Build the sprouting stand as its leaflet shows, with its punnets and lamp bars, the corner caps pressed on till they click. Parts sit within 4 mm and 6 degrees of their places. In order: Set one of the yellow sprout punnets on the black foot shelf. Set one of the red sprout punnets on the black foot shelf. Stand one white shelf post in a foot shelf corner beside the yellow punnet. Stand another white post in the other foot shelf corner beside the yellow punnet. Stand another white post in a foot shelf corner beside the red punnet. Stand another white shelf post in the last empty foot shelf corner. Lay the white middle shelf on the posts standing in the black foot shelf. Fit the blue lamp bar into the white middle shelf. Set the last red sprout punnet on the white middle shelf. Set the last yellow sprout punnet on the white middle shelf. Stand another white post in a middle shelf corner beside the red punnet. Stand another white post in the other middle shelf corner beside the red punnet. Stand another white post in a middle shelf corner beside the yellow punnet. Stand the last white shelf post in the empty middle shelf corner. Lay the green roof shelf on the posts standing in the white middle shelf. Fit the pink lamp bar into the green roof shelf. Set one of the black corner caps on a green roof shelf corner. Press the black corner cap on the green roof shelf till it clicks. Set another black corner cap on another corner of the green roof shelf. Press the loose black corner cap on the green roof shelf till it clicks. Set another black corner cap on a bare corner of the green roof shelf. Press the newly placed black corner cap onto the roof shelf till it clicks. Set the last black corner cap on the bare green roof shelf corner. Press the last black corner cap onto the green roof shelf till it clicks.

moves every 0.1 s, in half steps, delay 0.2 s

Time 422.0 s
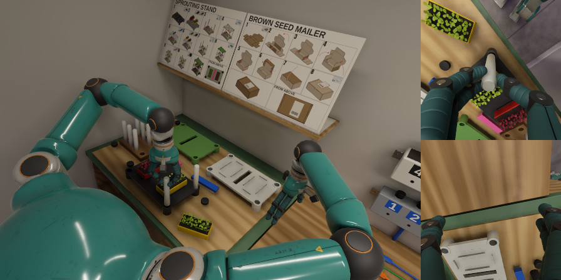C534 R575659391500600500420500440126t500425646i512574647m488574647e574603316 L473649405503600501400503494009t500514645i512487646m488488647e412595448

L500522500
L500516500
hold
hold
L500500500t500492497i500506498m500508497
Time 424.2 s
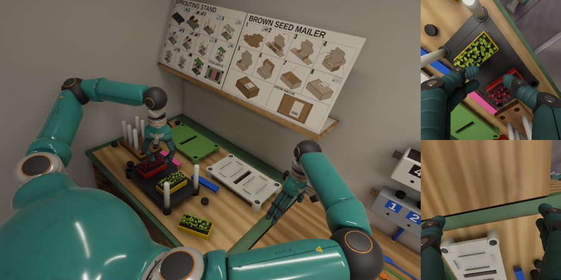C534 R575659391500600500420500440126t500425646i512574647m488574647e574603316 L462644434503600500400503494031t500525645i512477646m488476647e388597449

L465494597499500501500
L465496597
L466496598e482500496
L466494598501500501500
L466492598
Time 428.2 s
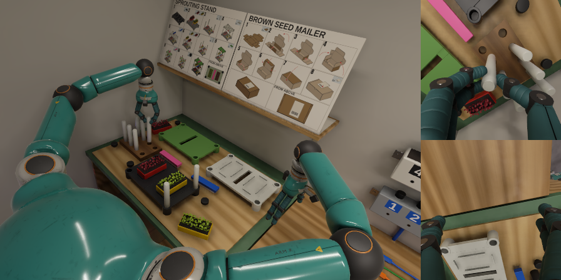C534 R575659391500600500420500440126t500425646i512574647m488574647e574603316 L441645493501600500400501492010t500514645i512487646m488487647e382602450

L539498426i500510496
L529502444t500486494m500513495
L519506463
L508506483
hold
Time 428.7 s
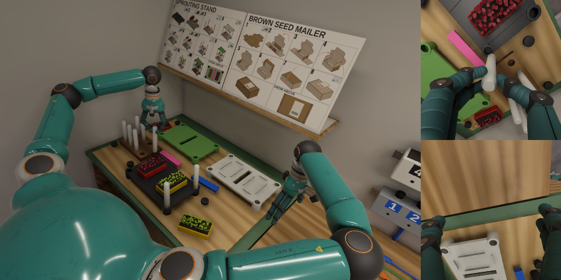C534 R575659391500600500420500440126t500425646i512574647m488574647e574603316 L451645474500600500400500492009t500514645i512487646m488488647e383602450

hold
hold
L499504501501500496500
L499510501503500491500
L499518501
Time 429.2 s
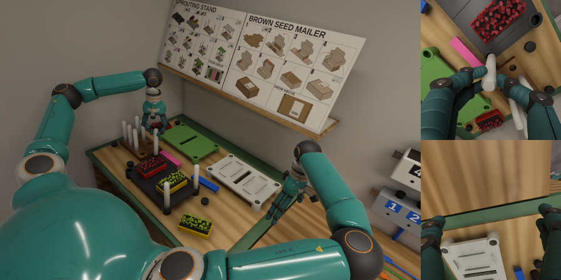C534 R575659391500600500420500440126t500425646i512574647m488574647e574603316 L451646473501600500400501492009t500514645i512487646m488488647e382602450

L499524501
L501526501
L500524500
L500524500501500499500e497502500
L500522500e496498499
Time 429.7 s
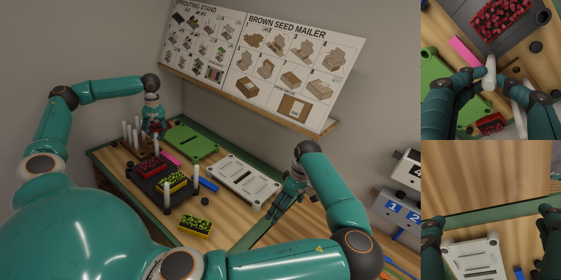C534 R575659391500600500420500440126t500425646i512574647m488574647e574603316 L451652474504600501400504492009t500514645i512487646m488488647e380604450

L500512500e496498499
L500504500m500514494e501504501
Le501504501
hold
Lt500489495i500508497m500511495
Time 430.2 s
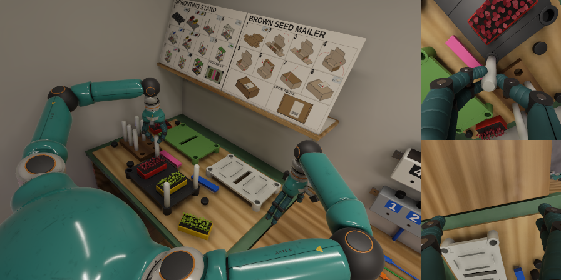C534 R575659391500600500420500440126t500425646i512574647m488574647e574603316 L451654474505600502400505492009t500514645i512487646m488488647e379605450

Lt500496499i500503499m500504499
L500500500t500501500i500499500m500499500
Lt500502500i500498500m500498500
L500498500t500503500i500497500m500497500
Lt500504500i500496500m500496500
L500494500t500509500i500490500m500489500
L500478500t500507500i500492500m500491500
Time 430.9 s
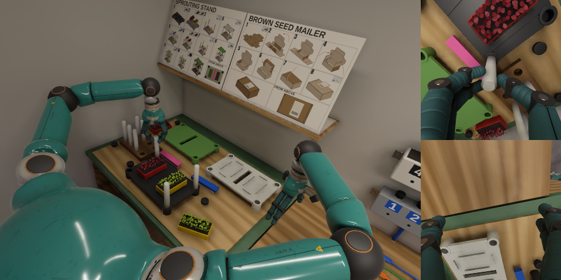C534 R575659391500600500420500440126t500425646i512574647m488574647e574603316 L451654474504600502400505492016t500518645i512484646m488484647e379604450

L499460501m500494500
L497448503
L492446506
L475462515500500503500
L454484528499500504500
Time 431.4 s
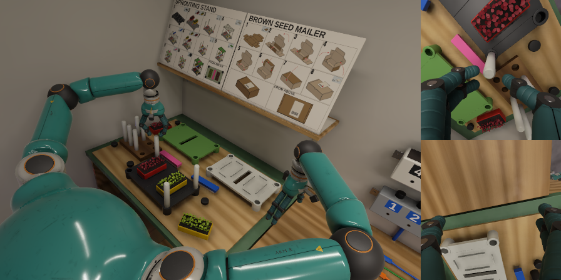C534 R575659391500600500420500440126t500425646i512574647m488574647e574603316 L451644474505600502400505492031t500525645i512476646m488476647e380601449

L434502539
L421510546497498503500e455502487
L420512548499498504500e456502485
L427514543499498504500e463502486
L447514532
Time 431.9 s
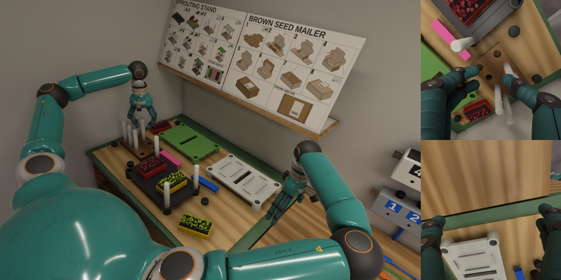C534 R575659391500600500420500440126t500425646i512574647m488574647e574603316 L433643484502600500400502491031t500525645i512476646m488476647e370601446

L466514520
L486508509
L496502501
hold
hold
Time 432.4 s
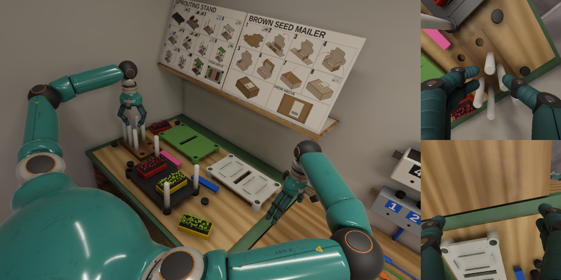C534 R575659391500600500420500440126t500425646i512574647m488574647e574603316 L424646489501600500400501490031t500525645i512476646m488476647e366602445

L500516500499500501500
L500532500
L500540500
L500540500t500496500i500503500m500505500
L500538500t500495500i500504500m500506500
L500532500i500504500
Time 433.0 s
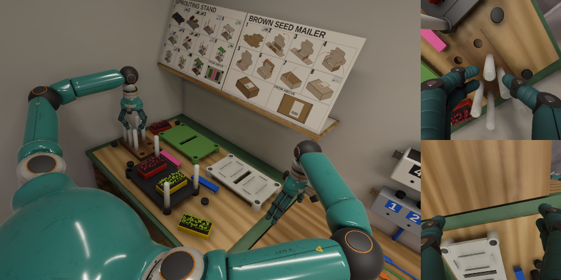C534 R575659391500600500420500440126t500425646i512574647m488574647e574603316 L424654489500600499400500490030t500524645i512476646m488477647e366604445

L500518500t500495500i500504500m500506499
Lt500495500i500504500m500506499
Lt500495500i500504500m500506500
Lt500495500i500504500
Lt500501500i500504500m500499500
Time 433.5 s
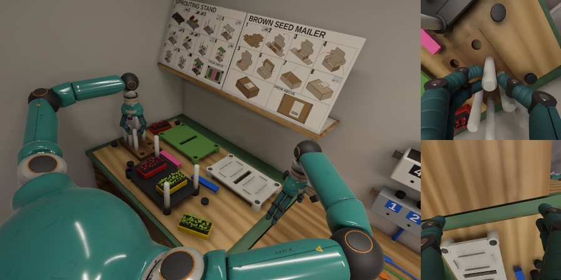C534 R575659391500600500420500440126t500425646i512574647m488574647e574603316 L424658489500600500400500490015t500517645i512482646m488485646e365605445

Lt500501500i500504501
Li500504500
L500496500i500505500
L500476500t500499500i500501500
L500454497t500494498i500504498m500504499
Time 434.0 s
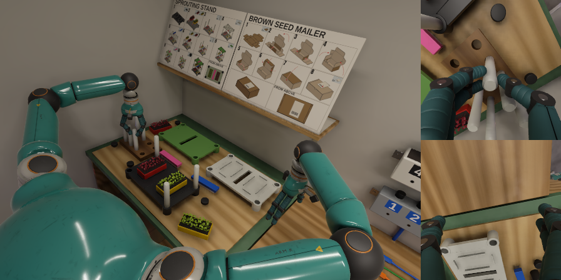C534 R575659391500600500420500440126t500425646i512574647m488574647e574603316 L424657489500600500400500490014t500517646i512487647m488485646e365605445

L501442490t500491496i500505497m500506498
L501444476t500492497i500506497
L502464446t500491497i500507498m500507498
L504484418t500490496i500508497m500508497e467482479
L504496398i500509497
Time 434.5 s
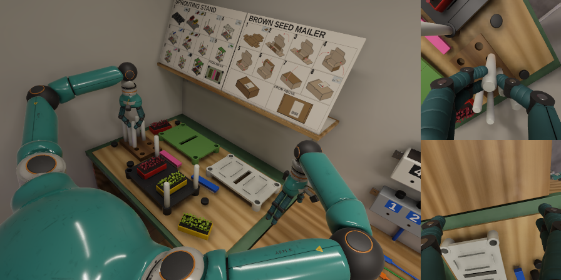C534 R575659391500600500420500440126t500425646i512574647m488574647e574603316 L425645483500600500400500491011t500515645i512488646m488486646e364602444

L503498391t500488495i500510496m500509496
L504500392t500487494i500512495m500511496
L506498399t500485493m500512495
L505502421i500512495
L502506449500500500500i500513495
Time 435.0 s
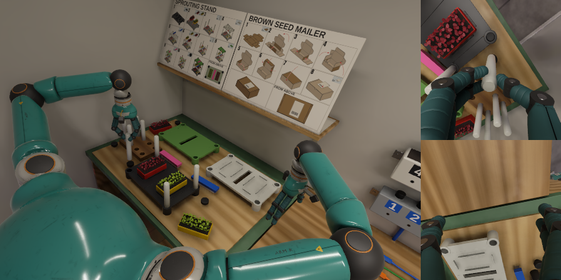C534 R575659391500600500420500440126t500425646i512574647m488574647e574603316 L427645455500600500400500490009t500514645i512488646m488487646e356599438

L503506477t500488495i500511495m500510496
Lt500490496i500509496m500508497
L500500500
hold
L500500500499500499500i500509497
